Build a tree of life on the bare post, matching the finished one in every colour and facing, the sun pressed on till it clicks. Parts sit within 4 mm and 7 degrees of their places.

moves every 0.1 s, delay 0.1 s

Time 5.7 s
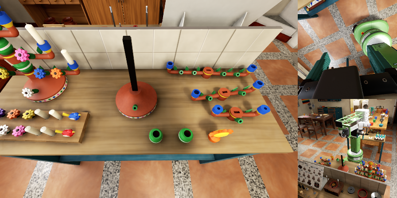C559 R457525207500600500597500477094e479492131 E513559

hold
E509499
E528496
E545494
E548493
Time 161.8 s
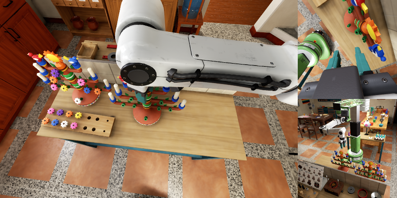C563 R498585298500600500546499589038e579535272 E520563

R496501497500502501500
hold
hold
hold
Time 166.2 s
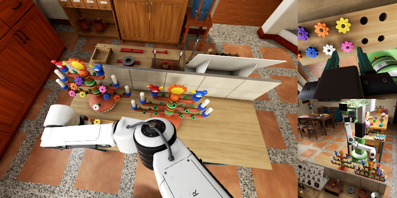C563 R428655284500600500599500484046e506573260 E520563

R500513501
R500517501
R500517501
R501517500
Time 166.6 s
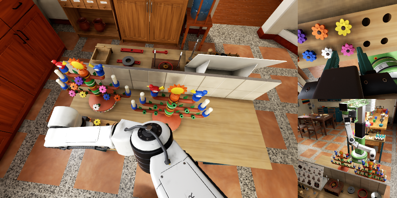C563 R428660285500600500599500484046e505574258 E520563

R501515499
R500512500
R500509500
R500505500
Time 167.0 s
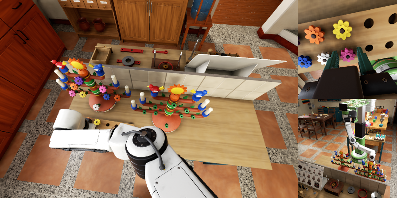C563 R428666284500600500599500484046e502576255 E520563

hold
hold
R500499499500501500483
hold
hold
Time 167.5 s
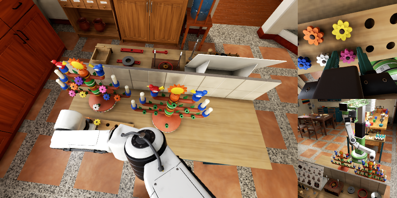C563 R428667284500600500599500484046e501576254 E520563

R500500500
hold
hold
hold
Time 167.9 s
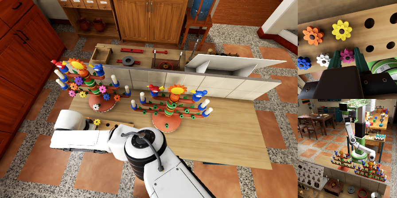C563 R428667284500600500599500483035e501576254 E520563

hold
R500498500500499500494
R500493500
R501487500e508495508
R503484501e512495509
R508484502502500500500e517497510
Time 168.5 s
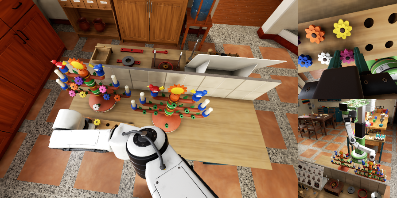C563 R428664284500600500599500484034e503575256 E520563

R522484506506501499500
R536485509510500498500
R547485512514499498500
R551484513517499497500e556507507
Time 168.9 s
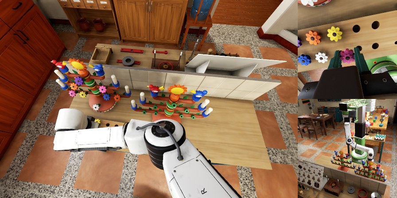C563 R436658287501600508599500484034e515576260 E520563

R552483512518499497500e553503505
R551483512519499497500e549501502
R551484512519499497500e547500500
R552484513519499497500e546498498
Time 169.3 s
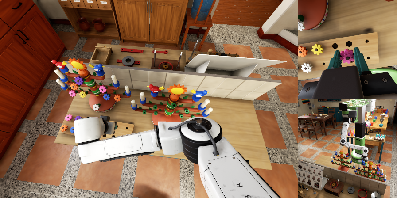C563 R457651292504594533599501486034e538578262 E520563

R553485513518499497500e547495497
R554486513517499497500e547492496
R553488513515499498500e546490495
R550490513513499498500e542489494
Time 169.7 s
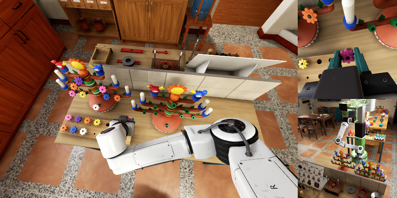C563 R479645297507582557599500488034e558576261 E520563

R536494510511499498500e528492495
R520497507508500499500
R507499504505500499500
hold
